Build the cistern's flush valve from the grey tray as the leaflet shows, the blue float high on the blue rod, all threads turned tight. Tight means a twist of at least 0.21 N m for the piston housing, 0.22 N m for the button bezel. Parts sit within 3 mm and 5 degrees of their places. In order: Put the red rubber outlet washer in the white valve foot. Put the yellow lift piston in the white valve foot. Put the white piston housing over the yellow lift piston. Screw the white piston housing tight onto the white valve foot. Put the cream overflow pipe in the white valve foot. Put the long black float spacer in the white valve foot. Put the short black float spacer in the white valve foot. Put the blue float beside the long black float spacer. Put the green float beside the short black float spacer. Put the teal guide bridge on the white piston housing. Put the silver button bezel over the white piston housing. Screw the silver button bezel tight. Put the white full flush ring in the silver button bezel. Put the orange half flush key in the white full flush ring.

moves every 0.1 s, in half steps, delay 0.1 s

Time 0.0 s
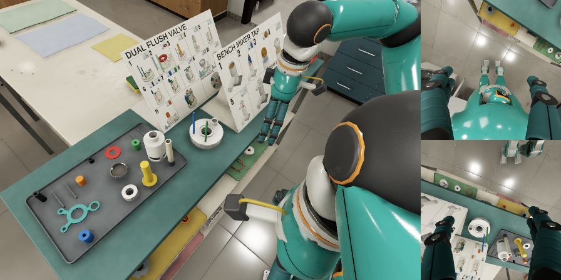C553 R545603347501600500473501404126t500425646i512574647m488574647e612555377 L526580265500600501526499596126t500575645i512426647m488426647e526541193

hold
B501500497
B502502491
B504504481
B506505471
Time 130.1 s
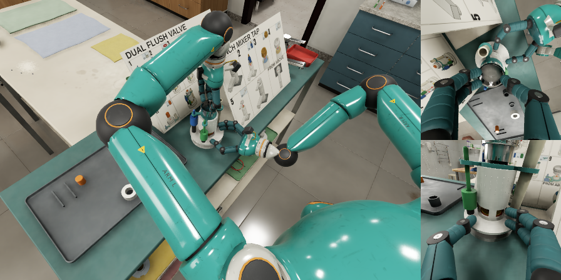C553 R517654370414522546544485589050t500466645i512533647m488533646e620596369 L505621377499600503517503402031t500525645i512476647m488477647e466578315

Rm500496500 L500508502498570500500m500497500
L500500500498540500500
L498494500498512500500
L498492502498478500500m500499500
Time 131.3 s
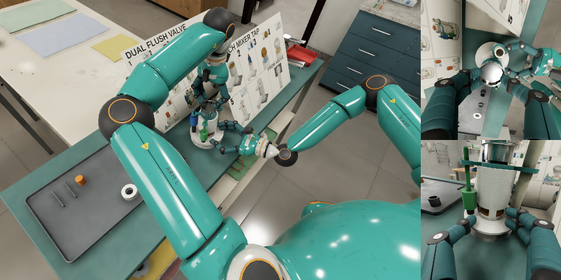C553 R517654370414522546544485589050t500466645i512533647m488533646e620596369 L505620377498600501593503463032t500525645i512476647m488476647e468575315

L498502504500392500500
L498502504502392500500
L498502502502392500500e502486498
Rt500499501 L498500502500390500500
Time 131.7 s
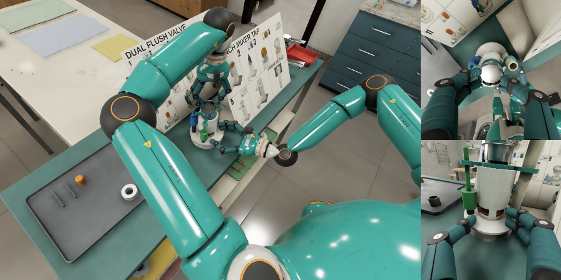C553 R517654370414522546544485589050t500466645i512533647m488533646e620596369 L505620378497600500591502541032t500525645i512476647m488476647e469573315

L498500502500392500500
L498502502500392500500
Rm500497500 L496502502500392500500
L496502502500392500500
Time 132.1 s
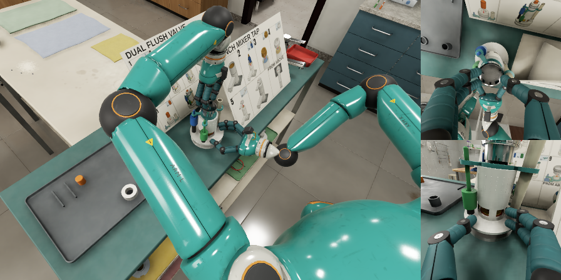C553 R517654370414522546544485589049t500466646i512533647m488533647e620596369 L505620377499600498534502594032t500525645i512476647m488476647e469572315

Rt500499500 L498502502500392500500e501488494
L498502502500392500500
L498500502500392500500
L498500502500392500500
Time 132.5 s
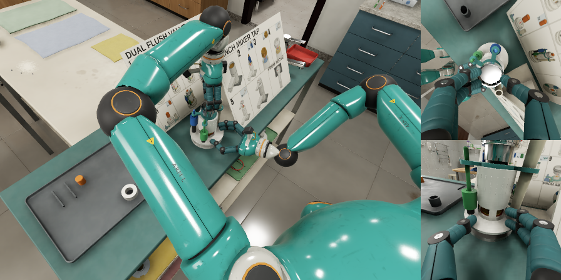C553 R517654370414522546544485589049t500466646i512533647m488533647e620596369 L505620377501600498456502590032t500525645i512476647m488476647e469569314

L498502500500394500500
L498502500500410500500
Rt500498500 L498502500500430500500e501486494
L498510502500460500500
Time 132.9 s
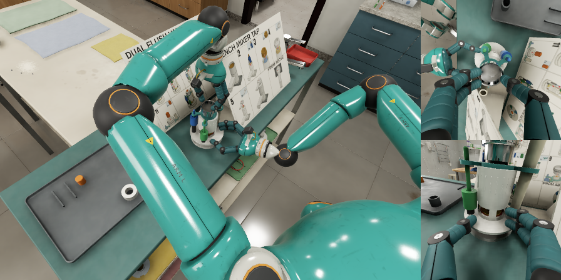C553 R517654370414522546544485589049t500466646i512533647m488533647e620596369 L505620377502600499410502543032t500525645i512476647m488476647e469567313

L500514502500490500500
L500514502500526500500
L498510502500554500500
L498510502498582500500
